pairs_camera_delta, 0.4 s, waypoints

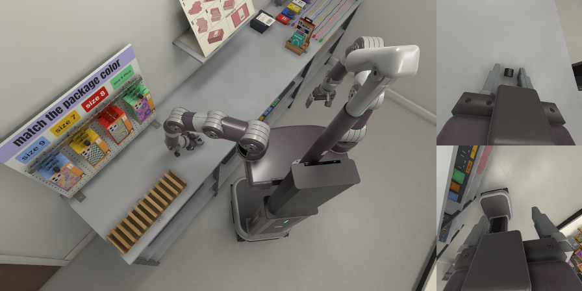R 520 -218 1454, -2 42 91, 99 -8 6, 94. L -109 -31 1576, 55 -8 83, 58 75 -32, 40. Base. Camera 1435, 2 -42 -91

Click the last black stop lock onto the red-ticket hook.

R: position x=+1 y=+0 z=+0 rotation rx=+0.1 ry=-0.1 rz=+0.0 | L: position x=+0 y=+0 z=+0 rotation rx=-0.1 ry=+0.0 rz=+0.0 grip=-40 | base forward=+0 left=+0 turn_left=+0.0
